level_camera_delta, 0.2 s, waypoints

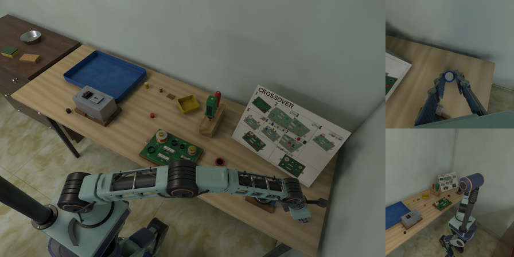R 453 966 298, 48 88 1, 5 -2 -100, 28. Base. Camera 1010, 1 80 60, 100 -1 0

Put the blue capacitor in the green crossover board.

R500483500500500500472
